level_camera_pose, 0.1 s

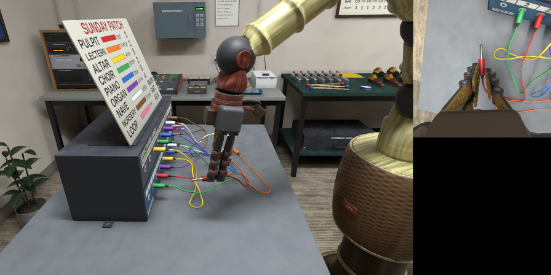R 17 353 558, -15 99 -4, -25 1 97, 12. Base. Camera 494, 0 42 91, 100 1 0
R504588389485599496475501597012 B500500500

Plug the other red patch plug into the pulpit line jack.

R494584392484599499493500600000
